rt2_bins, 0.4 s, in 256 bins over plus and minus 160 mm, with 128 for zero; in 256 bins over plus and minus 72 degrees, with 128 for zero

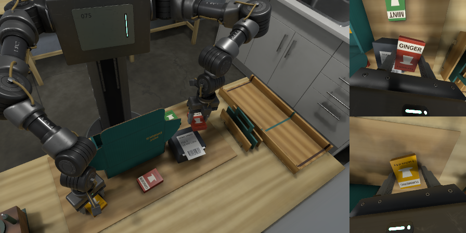R 636 -199 30, 0 0 -100, 47 -88 0, 69. L 489 262 137, 0 -6 -100, 10 99 -6, 57. Base. Camera 971 -102 871, -55 30 -78, 37 92 9

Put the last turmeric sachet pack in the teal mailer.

0 128 128 127 128 128 128 109 87 53 138 126 125 90 127 128 128 128
